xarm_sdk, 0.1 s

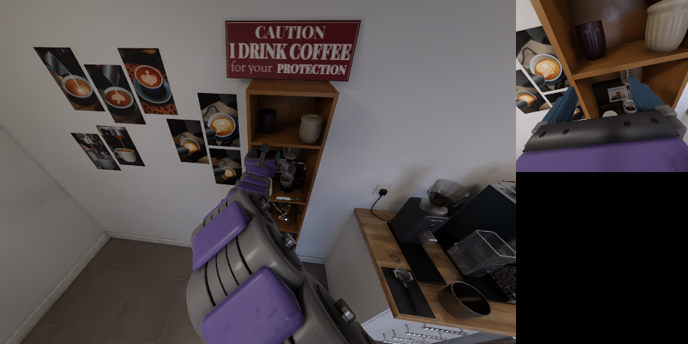R 623 183 613, 99 -8 -11, -8 -100 0, 94. Base. Head 6 39. Camera 58 153 981, 77 8 -63, 10 -99 0
arm.set_servo_cartesian([623.2, 182.7, 612.6, 178.5, -83.4, -3.0])
arm.set_gripper_position(850)
base.move(0.0, 0.0, 0.0)
head.move(5.8, 39.0)

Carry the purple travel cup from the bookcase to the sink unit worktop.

arm.set_servo_cartesian([636.1, 183.4, 655.5, 179.9, -83.3, 1.9])
base.move(0.0, -0.2, 0.0)
